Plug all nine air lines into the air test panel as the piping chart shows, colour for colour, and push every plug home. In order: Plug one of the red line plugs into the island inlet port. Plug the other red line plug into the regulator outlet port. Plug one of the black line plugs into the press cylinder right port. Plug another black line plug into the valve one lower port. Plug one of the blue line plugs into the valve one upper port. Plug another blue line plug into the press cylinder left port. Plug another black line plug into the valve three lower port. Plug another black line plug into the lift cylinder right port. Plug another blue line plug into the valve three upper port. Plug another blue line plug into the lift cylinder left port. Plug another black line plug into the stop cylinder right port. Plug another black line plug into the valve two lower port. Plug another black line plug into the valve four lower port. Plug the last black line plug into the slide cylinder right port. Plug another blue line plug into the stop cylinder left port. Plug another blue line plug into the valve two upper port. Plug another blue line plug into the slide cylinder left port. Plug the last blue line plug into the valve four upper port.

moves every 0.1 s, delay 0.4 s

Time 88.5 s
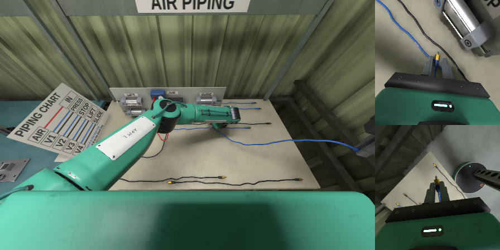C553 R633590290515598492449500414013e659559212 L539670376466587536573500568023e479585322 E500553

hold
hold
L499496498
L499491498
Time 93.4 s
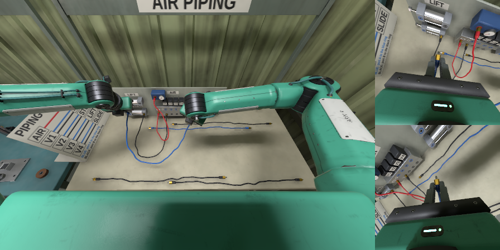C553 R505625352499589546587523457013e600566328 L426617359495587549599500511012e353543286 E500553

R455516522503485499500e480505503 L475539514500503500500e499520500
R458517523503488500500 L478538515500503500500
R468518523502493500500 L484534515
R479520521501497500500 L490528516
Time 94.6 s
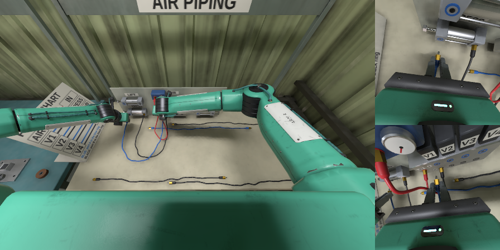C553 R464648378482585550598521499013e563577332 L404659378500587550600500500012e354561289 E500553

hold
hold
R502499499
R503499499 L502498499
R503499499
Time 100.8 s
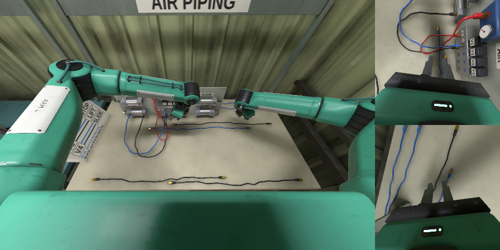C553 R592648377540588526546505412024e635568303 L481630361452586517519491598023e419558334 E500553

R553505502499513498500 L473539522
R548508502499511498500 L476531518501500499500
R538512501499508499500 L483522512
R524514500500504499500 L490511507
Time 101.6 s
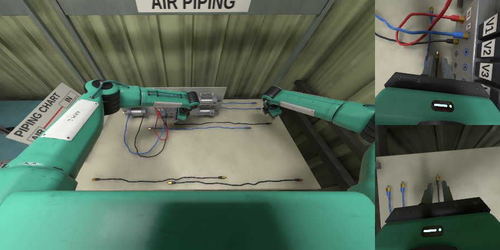C553 R639656379549587505510500401024e641571295 L478658378451586513509490599023e428575333 E500553

R499499499
hold
hold
hold
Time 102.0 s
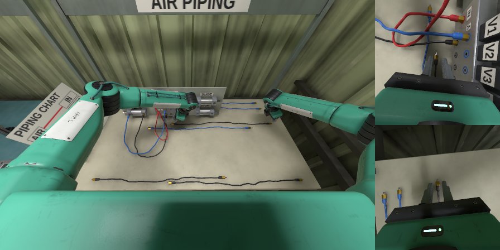C553 R641659380550587505510500401024e640572296 L478659379451586513509490599023e427575333 E500553

R497497498 L498499499
hold
R498498499 L498499499
hold
hold
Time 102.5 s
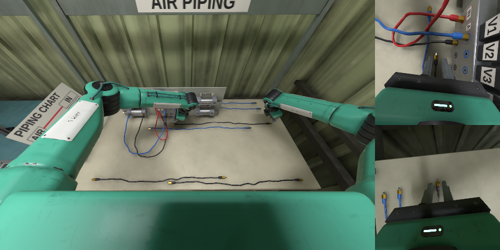C553 R641659380549587505510500401024e640572296 L478659379451586514509490599023e427575333 E500553

R499506500500503500500 L499507499500501500504
R499514501500505500500 L498516499500502500500
R499521501500506499500 L498523500500503500500
R499523501500506499500 L498524500500503500500e508512498
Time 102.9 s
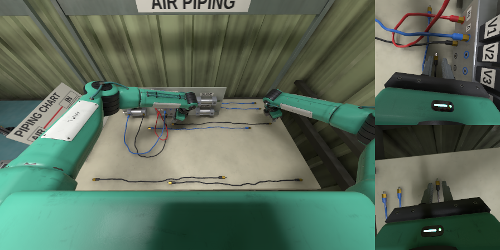C553 R640659379549587505510500401024e640572296 L477659379451586514509490599023e427575333 E500553

R499519500500504500500 L499520499
R499512499 L499513499
L499506499
R499500499
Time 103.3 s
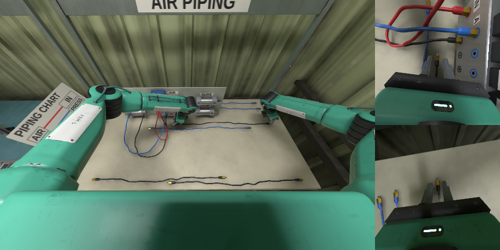C553 R640666380550587501503500400024e637575298 L477666379451586515512490599027e428578333 E500553

hold
hold
R499499499500500500476 L499500499500500500472
hold
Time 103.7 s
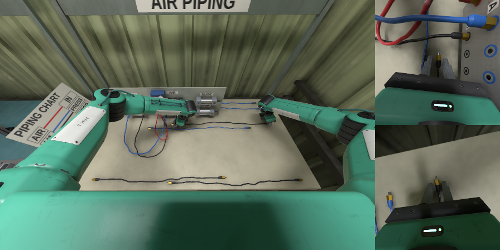C553 R640671380550587500500500400024e634579300 L477672379451586515513490599027e430581332 E500553

hold
hold
R499497499 L499498499
R499493498 L499493498500501500500
R498487498500498500500 L500487497500502500500
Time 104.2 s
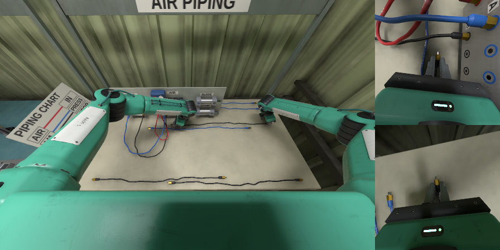C553 R640671381550587500500500400013e634579301 L477672379451586515513490599013e430582332 E500553

R496475495500494500500 L502476494500506500500
R494465491500490500500 L504466491500510500500e491477504
R493462489500488500500 L505463489500512500500e491474504
R493466490500488500500 L505466489500512500500
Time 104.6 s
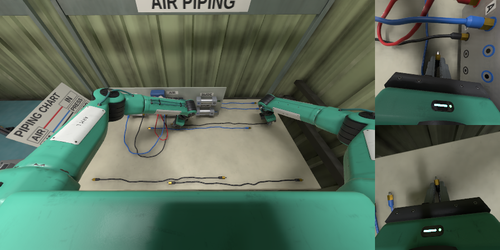C553 R640670380550587500501500400013e635578300 L477670379452586516514490598012e429581332 E500553

R495479494500492500500 L503479493500508500500
R497490497 L501491497
R499497499500499500500
hold
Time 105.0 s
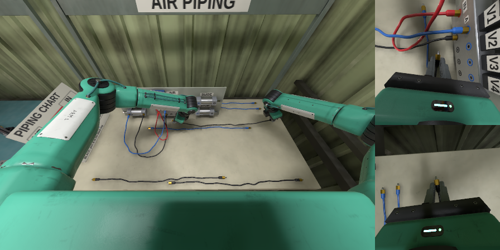C553 R638656377549587508516500401013e642571294 L480657376455586523529490595012e425572334 E500553

hold
hold
hold
L499499499
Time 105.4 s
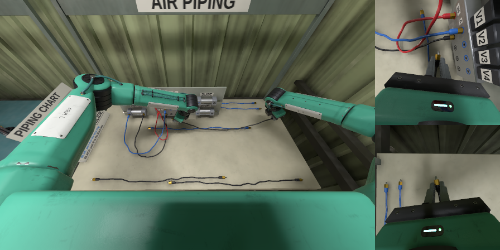C553 R637652376548587511521500402013e645568291 L480653374456586525533490594012e423568334 E500553

hold
hold
hold
R493493497500498500500 L498494498500502500500
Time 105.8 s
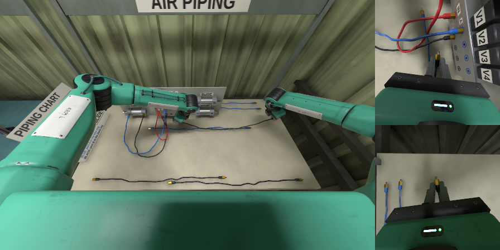C553 R637652376548587511521500402013e645568291 L480653374456586525533490594012e423568334 E500553

R485485496500496500500 L496489497500505500500
R475474494500493500500 L493481496500508500500
R467467492500490500500 L490475494499510500500
R461466490500488499500e501486500 L489470493499511501500e482477498
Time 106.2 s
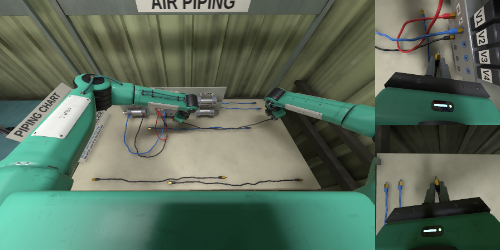C553 R637652376548587511522500402013e645568290 L480653374456586525534490594012e423568334 E500553

R457469490500487500500 L489469493499512501500e483476497
R452477491500487500500e498494504 L487471493499513501500e480477495
R447485491499487500500e491496514 L484474492499513501500
R443492490499487500500 L480477491499512501500
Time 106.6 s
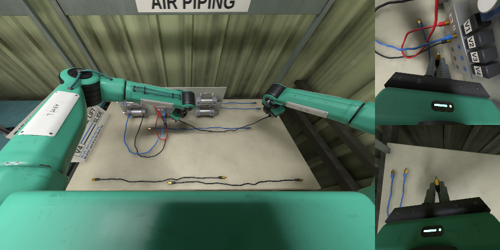C553 R626641374547587517534500406013e646565289 L477644373459586530545491589012e417563333 E500553

R443493490500487500500 L476480490499512501500
R443494490500487500500 L475481489500512501500e471483487
R442495489500487500500 L475482488500513501500e470484485
R443495489500487501500 L475482488499513501500e467484482
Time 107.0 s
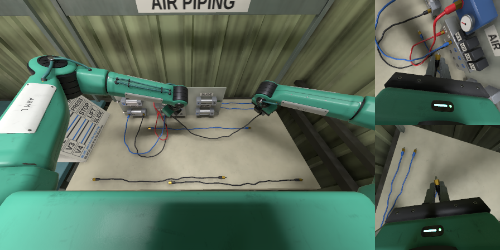C553 R605633370543587526552500414013e645560291 L472632370464586537562492578012e408553331 E500553

R443495490500487501500 L474483488499512501500
R442495490500487500500 L474482488499512501500
R442495490500487500500 L474482488499513501500
R442495489500486500500 L474482488499513501500
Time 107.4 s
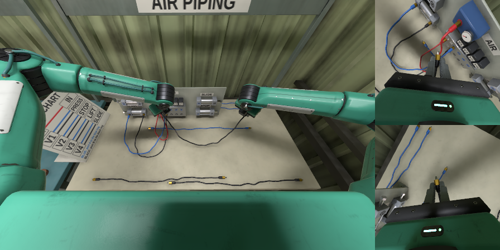C553 R581631366537586534567500426013e639561300 L462625366470586542576494565012e394546325 E500553

R443495489500486500500 L475483488500512501500
R443495489500487500500 L476483488500512501500e469492470
R443495489500487501500 L477484490499512501500e470493469
R444496490500487501500 L479491495499512501500e474499472
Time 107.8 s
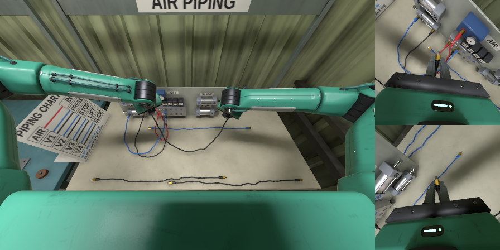C553 R556629362530586540580500440013e628561311 L451617361478586546587496550012e380541315 E500553

R444498491500487500500 L481500502499513501500e480504477
R446503496500487500500 L484510510499513501500
R450510502500487501500 L486517515500512501500
R454520510500486501500 L488521517500512501500
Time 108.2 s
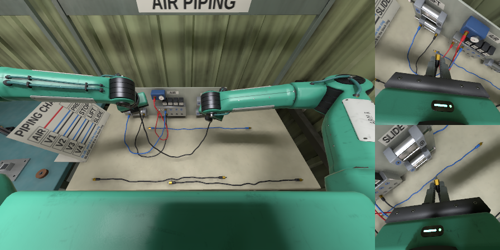C553 R532628358521586546591500458013e613562322 L441611357485586549594497533012e366538302 E500553

R456527516500486501500 L489521518500512501500
R459530519500487501500 L490521518500510501500
R460531520500488500500 L490521518500508500500
R463531521501490500500 L493520516500505500500e505505507
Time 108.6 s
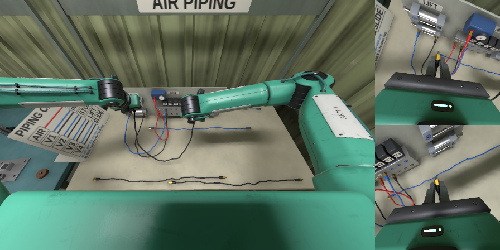C553 R509631358512587548597500476013e595564329 L434617362493586550599499514012e359541294 E500553

R468530520501493501500 L496517515500502500500
R479528520500496501500 L499515514
R490524520500498501500 L501514512
R497520517 L502511509
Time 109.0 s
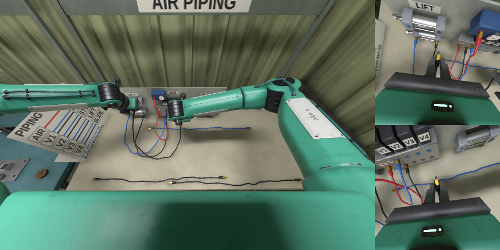C553 R490644367504587549600499494013e580570332 L429626370500587550600500501012e357546293 E500553

R501515512 L502508507
R503508507 L501504503
R503503503 L501501501
hold
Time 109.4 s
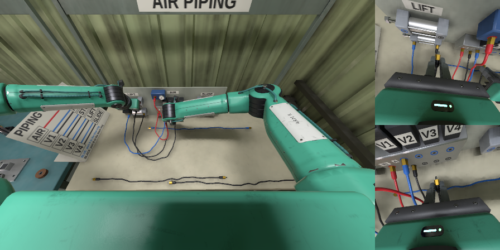C553 R482655375500587549600500500013e569577332 L428633376500587550600500500012e360547297 E500553

R501499499
hold
hold
hold
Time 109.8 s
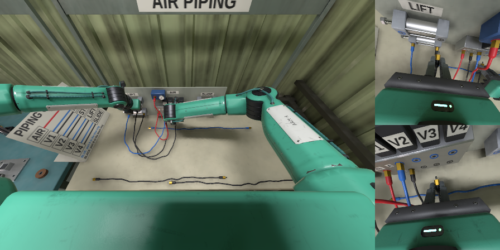C553 R482659378500587550600500500013e568580332 L428635378500587550600500500012e361549298 E500553

hold
R503499499 L502498499
L503498499
hold
R501499499
hold
R501499499
R502499503 L500499502
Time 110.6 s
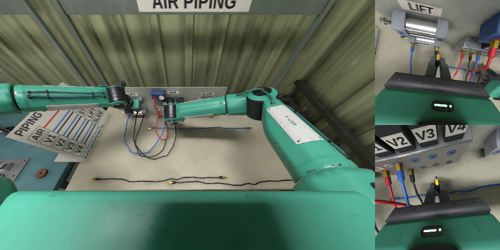C553 R482659378500587550600500500013e568580332 L429635378500587550600500500012e362549299 E500553

R503498507 L500499507
R503497512 L500498512
R503497515 L500498515
R503498515 L500498515
R502499513 L500498513e508498509
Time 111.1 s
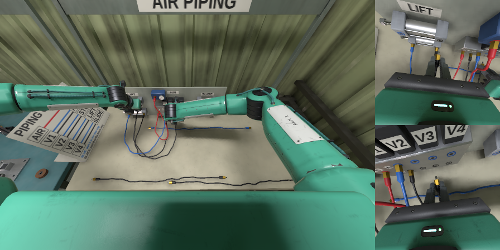C553 R483659380500587550600500500013e568580332 L428635380500587550600500500012e362549299 E500553

R501499511 L501498512e507497508
R501499511 L501498512e507500508
R501499511 L501498511e506500506
R501499510
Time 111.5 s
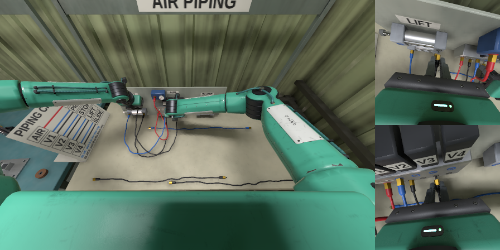C553 R483658386500587550600500500013e568579332 L428635386500587550600500500012e364549302 E500553

L501499507
hold
hold
R501499502 L501499501
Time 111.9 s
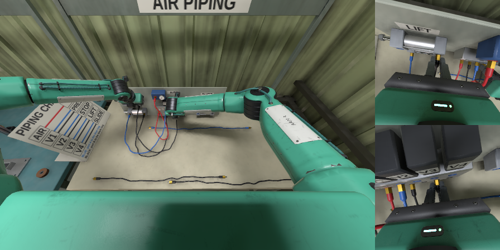C553 R483658389500587548600500500013e566579333 L428635390500587549600500500012e366548306 E500553

R501499498 L501498497
R501499497 L501498496
hold
hold
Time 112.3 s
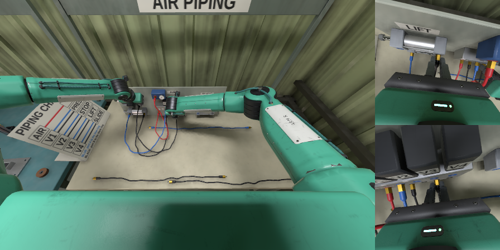C553 R483658390500588548600500500013e566579334 L428635390500587548600500500012e367548306 E500553

R502499498
hold
R502499497
R502499496
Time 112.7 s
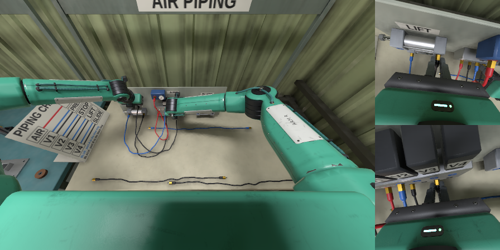C553 R483658388500587550600500500013e567579332 L428634388500587550600500500012e365548303 E500553

hold
hold
R502499496500500500514 L501498497500500500514
R502499496500500500511 L501498496500500500511
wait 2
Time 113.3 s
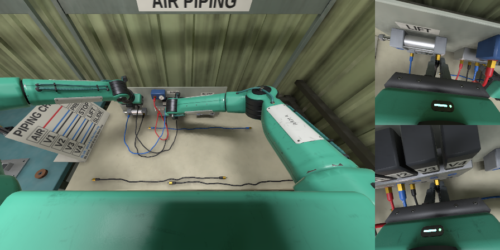C553 R484658387500586550600500500013e568579331 L428634387500587550600500500012e365548302 E500553

R500497498 L501497499
R500492495 L501492496
R502484487500501500500 L500485487
R504478476500502500500 L498478475
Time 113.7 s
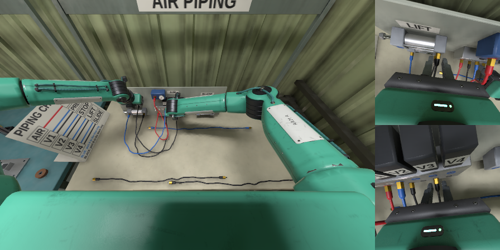C553 R484658387500586550600500500024e568579332 L428634387500587550600500500023e365548303 E500553

R509477468500505500500 L492477467e483490477
R517482465500510500500 L485481463
R528489471500514500500 L474488468
R540496481499517499500 L462493477
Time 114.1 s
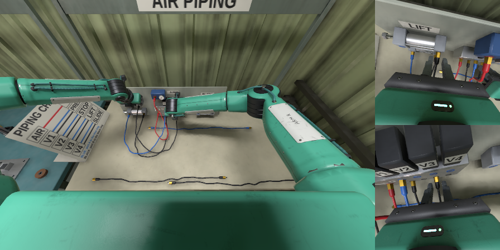C553 R484655384500587550600500499024e569577332 L428631385500587550600500500023e363546300 E500553

R549500492499519499500 L458495486
R556501499500521500500 L461496491
R558502501500520500500 L472497495e491502479
R559502501500520500500 L486497498
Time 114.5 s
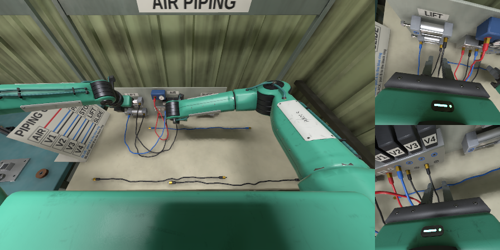C553 R491648372506586550599501486024e576574333 L421624371500586550600500500023e353545287 E500553

R559502501500520500500 L495498499
R558502501500520500500 L498499499500500501500
R557502500500520499500
R557501500500520499500
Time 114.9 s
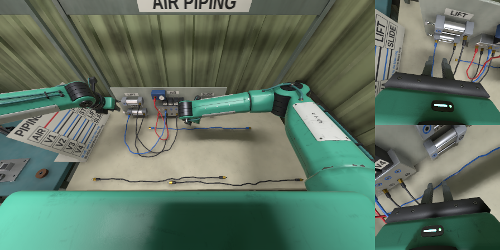C553 R513648370520587546591500459024e590574330 L405623367501587550600499500023e346548272 E500553

R557501500500519500500
R557502500500519500500
R558502499499520499500
R556502499500520500500
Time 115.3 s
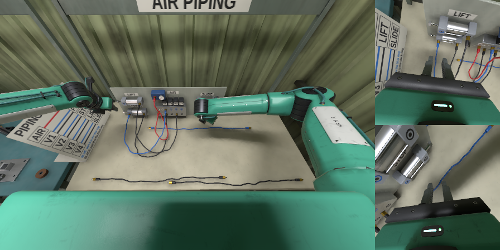C553 R537650371533587538575501434024e605574324 L403623367500587550600500499023e345548271 E500553

R555502500500519500500 L501499499
R556501500500519500500
R556501500500519499500
R555502499500519499500
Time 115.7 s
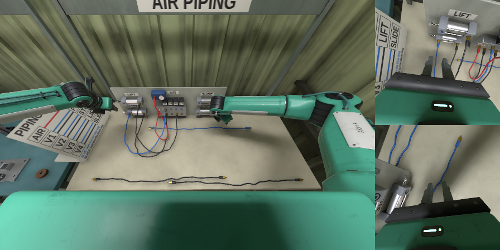C553 R562651371543587526552500415024e618574317 L403622367500587550600500499023e345548271 E500553

R549506500500517500500
R539512499500514500500
R525514499500508500500
R512512499501504500500
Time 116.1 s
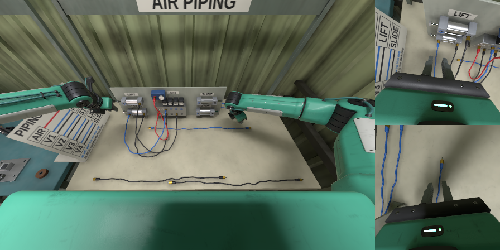C553 R586652371548587513526500403024e628573309 L403622367500587550600500499023e345548271 E500553

R504508499
hold
hold
hold
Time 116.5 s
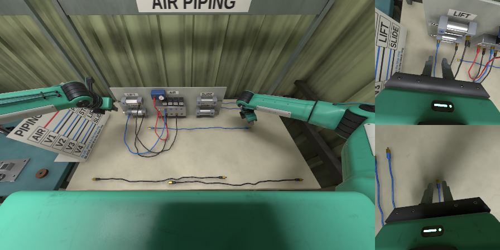C553 R602656371550587502506499400024e633575304 L403622367500587550600500499023e345548271 E500553

hold
hold
R499499501
hold
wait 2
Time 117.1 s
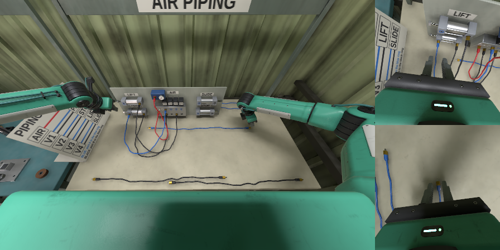C553 R603659371550587503505500400024e633576304 L403622367500587550600500499023e345548271 E500553

R500507499
R500516499500501500500
R500523499500502500500
R500524499
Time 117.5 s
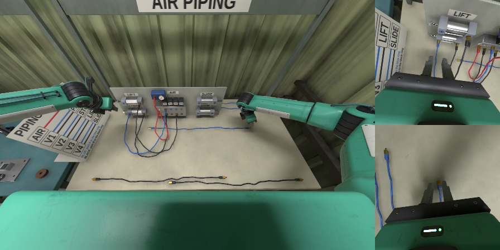C553 R603659372550587503505500400024e633576304 L403623367500587550600500499023e345548271 E500553

R500519499
R501512499500500500500
R501506499
hold
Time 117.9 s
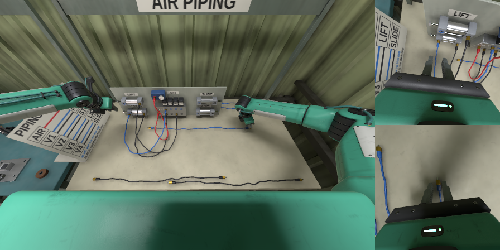C553 R603666372550587501503500400024e631579305 L403622367500587550600500499023e345548271 E500553

hold
R500499499500500500476
hold
hold
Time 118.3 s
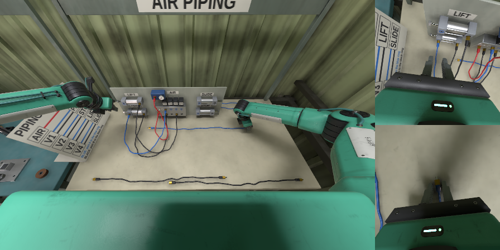C553 R603671372550587501503500400024e629582306 L403622367500587550600500499023e345548271 E500553

hold
R500498499
R500494499
R500488499
R500478499
R500471499
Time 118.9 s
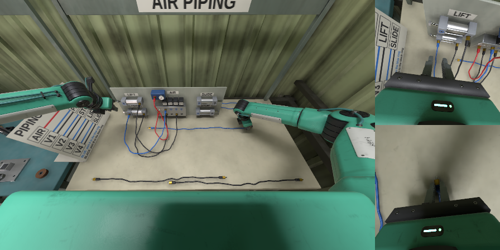C553 R603671372550587501503500400013e629582306 L403622367500587550600500499023e345548271 E500553

R500477499
R500488499
R500496499
hold
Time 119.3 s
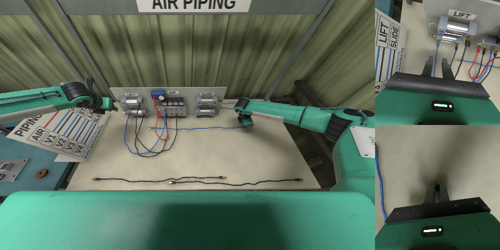C553 R603666372550587501503500400013e630580306 L403623367500587550600500499023e345548271 E500553

hold
hold
R506495496500501500500 L509496498
R514489493 L518494497500498500500
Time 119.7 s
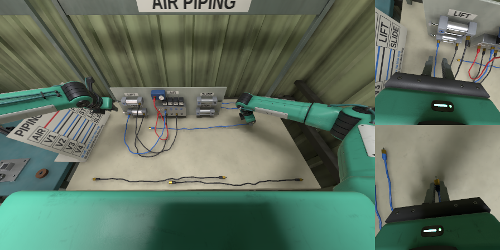C553 R603660372550587501503500400013e632577305 L403622367500587550600500499023e345548271 E500553

R524482489501503500500 L532490496500494500500
R532477486500504500500 L543486494500490500500
R537474483500504500500 L550485493500486500500e525485545
R539473481500504500500 L552485493500482500500e534480552
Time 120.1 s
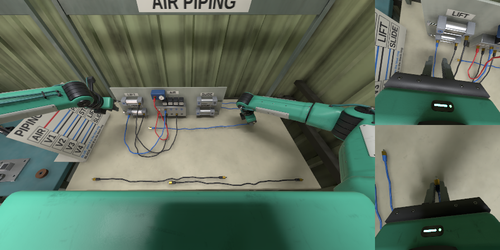C553 R604659371550587501502500400013e632577305 L405622367500587550600500500023e346547272 E500553

R539474479500505500500 L552484493500481500500
R540476477499505500500 L552484493500480500500
R539477475500505500500 L551484493500480500500
R539479473500504500500 L551484492500481500500e553485546
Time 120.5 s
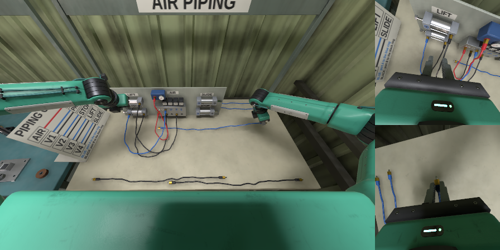C553 R618649365550587499497500400013e641571296 L423617365492587549599500517023e352544285 E500553

R539479473500504500500 L551484492500481500500e558485542
R539479473500505500500 L551484493500480500500e560488538
R534482476500504500500 L550485492500481500500e560493532
R528484480500503499500 L550484492500481500500e560493527
